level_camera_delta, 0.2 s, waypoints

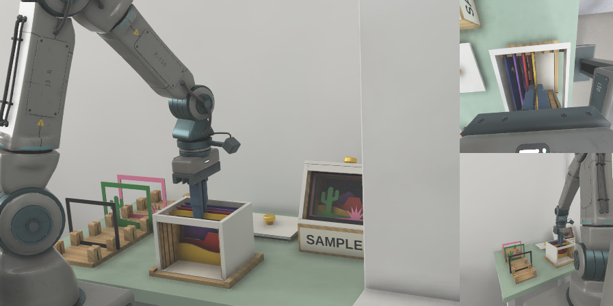R -88 438 1328, 0 100 0, -46 0 -89, 6. Base. Camera 1420, -2 23 97, 100 7 0

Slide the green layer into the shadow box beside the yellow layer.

R500480500500500500502 B500500500
